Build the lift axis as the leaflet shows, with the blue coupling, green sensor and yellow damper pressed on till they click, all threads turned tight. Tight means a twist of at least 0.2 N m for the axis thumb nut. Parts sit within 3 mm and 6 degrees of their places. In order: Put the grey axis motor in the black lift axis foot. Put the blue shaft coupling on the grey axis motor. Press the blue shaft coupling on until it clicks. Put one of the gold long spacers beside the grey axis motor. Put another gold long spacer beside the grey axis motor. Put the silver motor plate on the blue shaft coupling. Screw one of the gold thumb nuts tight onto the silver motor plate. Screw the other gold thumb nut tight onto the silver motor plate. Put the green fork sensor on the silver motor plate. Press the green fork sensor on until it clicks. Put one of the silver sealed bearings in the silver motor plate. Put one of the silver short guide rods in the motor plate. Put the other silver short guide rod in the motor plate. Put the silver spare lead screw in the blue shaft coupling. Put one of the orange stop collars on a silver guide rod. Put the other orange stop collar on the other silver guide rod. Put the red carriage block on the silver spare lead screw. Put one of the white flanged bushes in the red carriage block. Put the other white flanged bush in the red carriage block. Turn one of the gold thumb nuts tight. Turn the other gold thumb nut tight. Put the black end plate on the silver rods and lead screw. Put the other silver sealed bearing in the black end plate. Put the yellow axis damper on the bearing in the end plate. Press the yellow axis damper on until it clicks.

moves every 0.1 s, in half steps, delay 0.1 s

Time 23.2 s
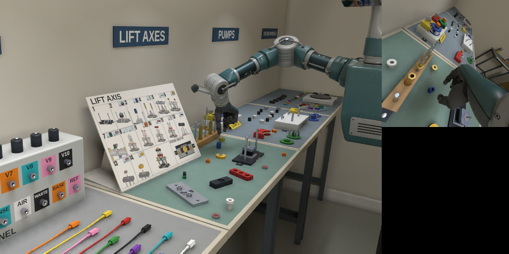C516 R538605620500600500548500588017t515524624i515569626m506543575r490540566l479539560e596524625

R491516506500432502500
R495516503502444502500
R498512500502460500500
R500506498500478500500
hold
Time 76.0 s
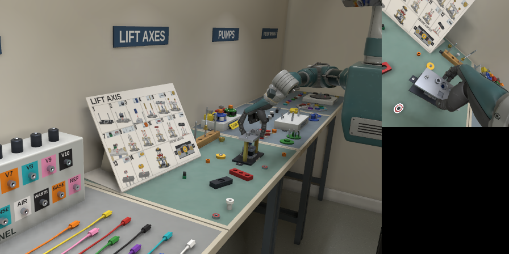C516 R564599596503600498412504547056t515512625i524583625m507583626r490543556l478542551e638549649

Rt500497500i500502500r500498506l501498505
Rr500499504l501499504
Rr500497504l501499506
Rr500499505
Rl500499504
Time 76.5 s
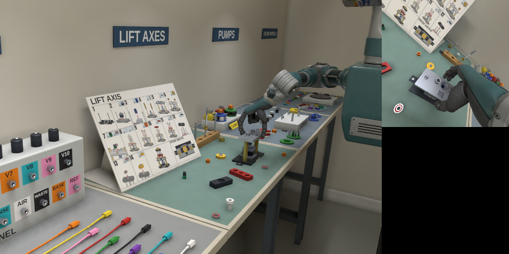C516 R564599596503600498412504547064t515507625i524586625m507587626r490541561l479540556e638549649

Rr500501503l500500502
Rl500500501
R501498496r500500501
R500490498
R498480498
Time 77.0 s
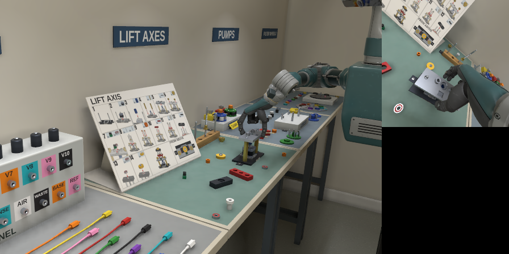C516 R564599596503600498412504547064t515507625i524586625m507587626r490540566l479539560e638549649

R498470498
R498462502500506500500t500502500i500497500m500497500
R491452523498528502500t500508500i500491500m500491500
R479452549495552505500t500511500i500488500m500488500
R468484571494564507500t500511500i500494500m500493500
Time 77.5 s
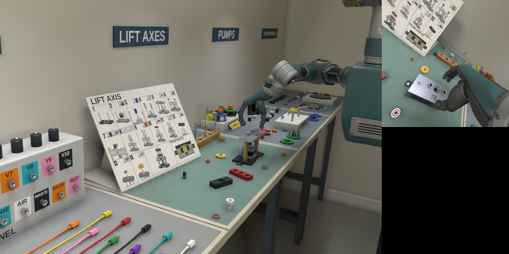C516 R563589599502600496419504558054t515512625i524581625m507581626r490540566l479539560e637546649

R464522584496568507500t500503500i500495500m500494500
R463546588498568508500t500503500
R463552588498568510500t500501499i500498500m500497499
R463552586500566510500t500509498i499495499m500495498r500500498l500500498
R464552584502566509500t500502500i500499500m500499500r499500500l501500500
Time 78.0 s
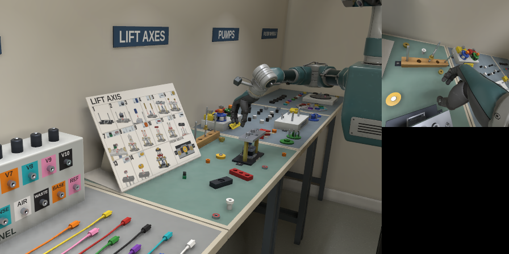C516 R553597622491599494466503594038t515520624i524574625m507573625r490540566l479539560e635549648

R464552584502568509500t500499500m500501500
R464552582504564509500r500500501l500500501
R469542567503544507500
R477530548503522505500
R491514525502508502500
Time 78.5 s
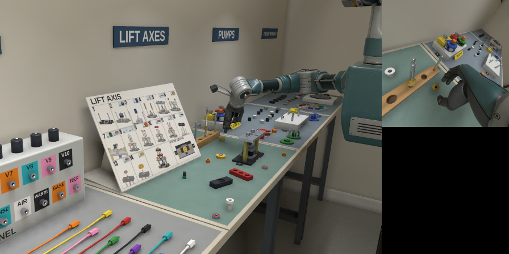C516 R543610643483599502516501599037t515520624i524573625m507573625r490540566l478539560e626557645

R499504506
hold
hold
hold
R497516495
R495532495
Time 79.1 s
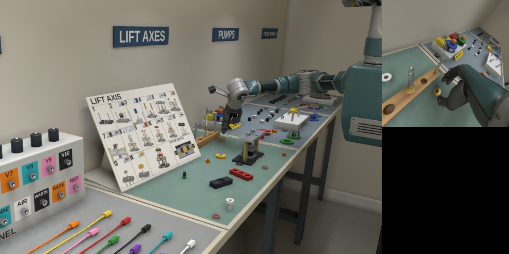C516 R543610645483599502517500599038t515520624i524573625m507573625r490540566l478539560e626557644

R493540494
R495534497
R497524497
R498514498
R500506498
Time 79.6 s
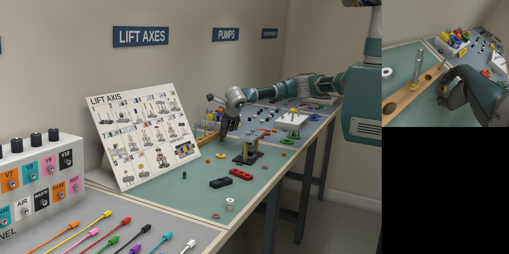C516 R541619644483599502516500599038t515520624i524573625m507573625r490540566l478539560e624561643

hold
hold
Rt500502500i500498500m500498500
Rt500504500i500495500m500496500
hold
Rt500504500i500495500m500496500
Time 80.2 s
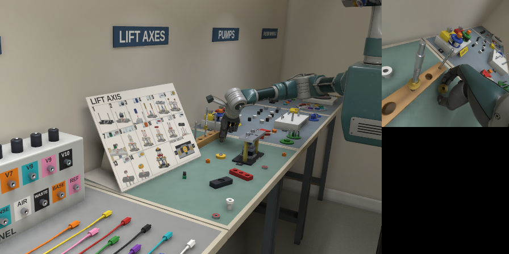C516 R541620644483599502516500599034t515522624i524571625m507571625r490540566l478539560e624561643

Ri500495500m500496500
Rt500503500i500495500m500496500
Rt500503500i500495500m500496500
Ri500495500m500496500
R501498496t500503500i500497500m500496500
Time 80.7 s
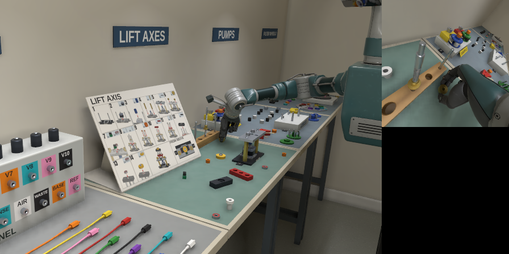C516 R541620644483599502516500599023t515526624i524563625m507565625r490540566l478539560e624561643

Rt500499500i500500499m500496500
Rm500495500
Rt500504499i499496499m500499499
Rt500512498i499493499m500498499r500501498l501500498
Rt500511498i499494499r500500497
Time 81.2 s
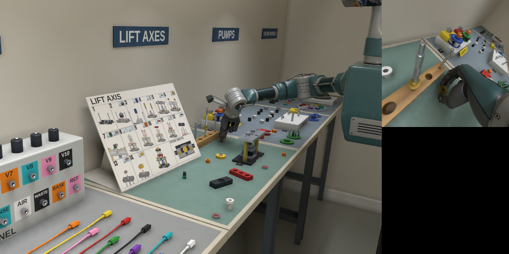C516 R541620644483599503516500599021t515525624i524562625m507561625r490540566l478539560e624561643

Rt501511498m499497499l501500497
Ri499494498m499496498r500500497
Rr500500497l501500497
Rr500500497
Rt502511497r500500497l500500498
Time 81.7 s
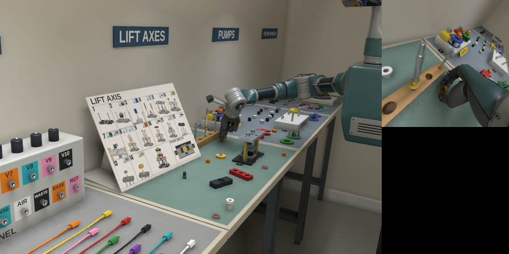C516 R541620644483599502516500599018t515527624i524561625m506561625r490540562l479539556e624561643

R500498498r500500497l500500498
R500490498
R501478496502496500500i499493498r500501498l500501498
R503450486502474502500
R508428471500450502500
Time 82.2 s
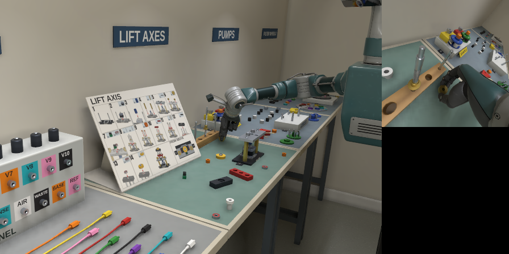C516 R541618644483599503516500599018t515528624i524561625m506561625r491540558l479540553e624560643

R516424452500438500500t501512497m500496498r499501499l500501499
R519436432500436500500t501513496i498492497m500495498
R520450418500436500500r499501499l500501499
R520460414500434500500r500502499
R523466413500434500500
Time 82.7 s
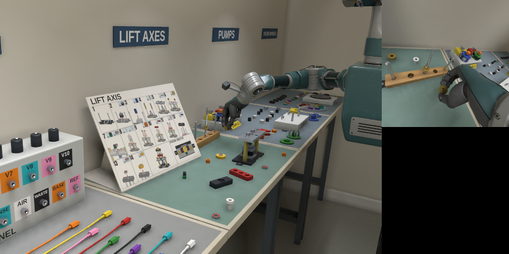C516 R545602631484598494465500594018t515528624i524561625m506561625r490541557l478541551e635552648

R523468411498436502500e533480507
R521468410498436502500
R521468410498436500500
R521468410500436500500
R522468409498434500500
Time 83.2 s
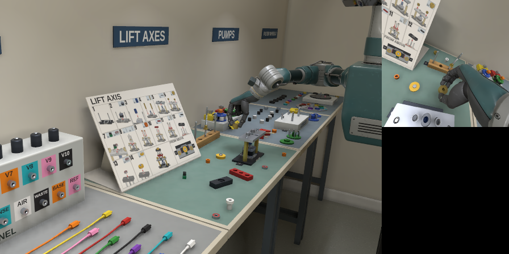C516 R550594608489598486420500559018t515528624i524561625m506561625r490543556l478542551e643548650

R522474409498434500500
R521480412498438502500
R515496430500448502500
R510510453500462500500
R505514475498480500500
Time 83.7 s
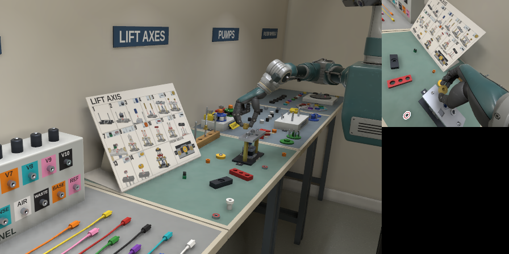C516 R556589586498598483400499505018t515528624i524561625m506561625r490543556l478542551e641546650

hold
hold
hold
hold
hold
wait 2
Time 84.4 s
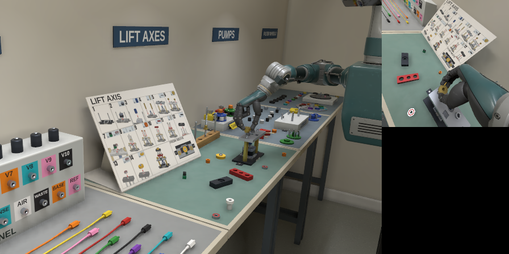C516 R556590584499598482400499500018t515528624i524561625m506561625r490543556l478542551e642547650

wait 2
R502504498500500498500
R502508498501500496500
R501510496501500494500
R501510496
R501510496
R502510498
